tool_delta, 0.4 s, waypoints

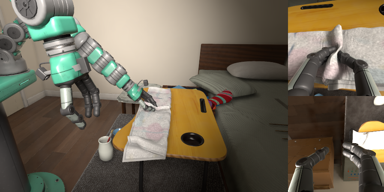R -136 205 372, 21 98 -4, 18 0 98, 34, tips 0 -26 145, 12 25 146, -12 25 147. L 39 391 789, 70 71 -1, -17 15 -97, 5, tips 0 9 145, 12 -8 148, -12 -19 144. Camera 661, 0 38 92, 100 1 0

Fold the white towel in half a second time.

R500500500500500500501t500500500i500501500m500500500 L499502502499500500495t500473484i500526486m500518494
